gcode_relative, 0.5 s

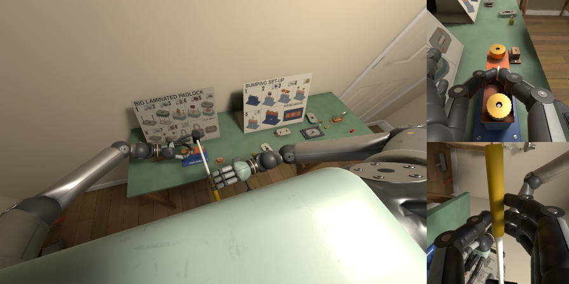R 263 -66 1051, -7 99 -13, -18 12 98, 12, tips 0 -16 144, 23 15 146, 0 14 146, -23 13 146. L 483 -7 953, -7 -94 -34, -100 8 -4, 0, tips 0 7 144, 23 -78 145, 0 -5 147, -23 -77 145. Base. Head -16 58. Camera 115 -21 1601, 50 -15 -85, -28 -96 0

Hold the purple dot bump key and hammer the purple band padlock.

T1 G91 G1 X1.4 Y9.2 Z-15.7 A0.0 B2.7 C-0.1 S0.0
T1 M100 (index) 0.0 0.9 1.0
T2 G91 G1 X1.0 Y0.5 Z-0.5
